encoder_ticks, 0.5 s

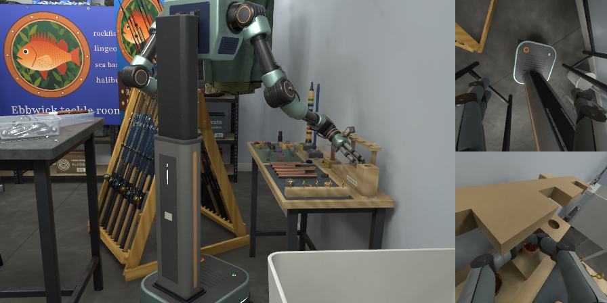R joints -3 25 68 147 81 1, 311 -630 110, -20 -83 -52, -95 3 31, 13, tips 0 -20 146, 12 -2 142, -12 21 147. L joints -46 0 126 12 -86 97, 146 191 115, -10 -20 -97, 15 -97 19, 126, tips 0 75 145, 12 -74 147, -12 -74 147. Torso joints 905. Base. Camera -1236 -1199 496, 75 62 -22, 64 -77 1
2010,2332,2824,3724,2973,2054,13,0,-20,146,12,-2,142,-12,21,147,1529,2053,3481,2185,1069,3153,126,0,75,145,12,-74,147,-12,-74,147,905,0,0,2048

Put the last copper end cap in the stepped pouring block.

1930,2293,2952,3689,3033,2055,36,0,-27,145,12,25,146,-12,27,146,1528,2053,3481,2185,1070,3153,126,0,75,145,12,-74,147,-12,-74,147,905,0,0,2048
